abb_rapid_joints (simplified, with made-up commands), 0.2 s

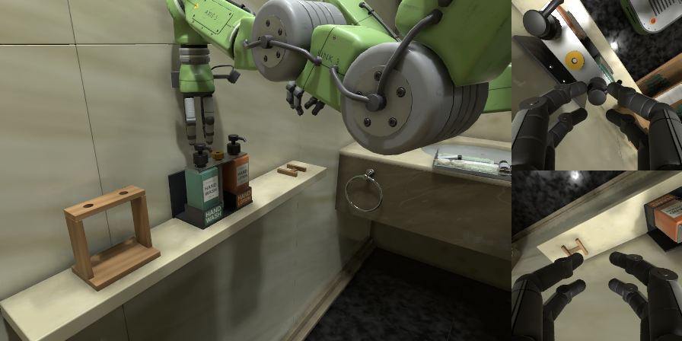R joints 7 -24 88 67 60 -148 -11, 513 -248 234, 32 -4 -95, 40 91 10, 29, tips 18 -23 147, 18 23 147, -18 22 147, -18 -22 146. L joints -16 26 70 14 54 -140 31, 599 46 205, 1 0 -100, -78 62 0, 22, tips 18 19 147, 18 -19 147, -18 -19 147, -18 20 146. Torso joints 765. Base. Camera 67 532 386, 58 -74 -35, -79 -61 -1
T_ROB_R: MoveAbsJ [6.5,-23.6,88.0,67.5,60.4,-148.4,-11.5], v10, fine, tool0;
T_ROB_R: g_MoveTo 29.4;
T_ROB_R: Set_thumb [18.2,-22.7,146.8];
T_ROB_R: Set_index [18.4,22.7,146.8];
T_ROB_R: Set_middle [-18.4,22.3,146.7];
T_ROB_R: Set_ring [-18.4,-22.2,146.3];
T_ROB_L: MoveAbsJ [-16.3,25.6,70.1,13.6,53.6,-139.6,31.5], v10, fine, tool0;
T_ROB_L: g_MoveTo 22.2;
T_ROB_L: Set_thumb [18.4,19.0,146.6];
T_ROB_L: Set_index [18.4,-19.2,146.7];
T_ROB_L: Set_middle [-18.4,-19.1,146.7];
T_ROB_L: Set_ring [-18.4,19.7,146.3];
Set_torso [764.6];
Set_base [0.0,0.0,0.0];

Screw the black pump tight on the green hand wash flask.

T_ROB_R: MoveAbsJ [6.5,-23.5,88.0,67.4,60.4,-148.4,-11.4], v10, fine, tool0;
T_ROB_R: Set_thumb [18.0,-22.7,146.6];
T_ROB_R: Set_index [18.4,22.6,146.8];
T_ROB_R: Set_middle [-18.4,21.5,146.0];
T_ROB_R: Set_ring [-18.4,-22.3,146.2];
T_ROB_L: MoveAbsJ [-16.3,25.9,70.3,12.4,52.7,-138.6,56.6], v30, fine, tool0;
T_ROB_L: Set_thumb [18.5,19.3,146.5];
T_ROB_L: Set_index [18.4,-19.8,146.8];
T_ROB_L: Set_middle [-18.4,-19.6,146.4];
T_ROB_L: Set_ring [-18.4,19.5,146.2];
Set_base [0.1,0.0,0.0];
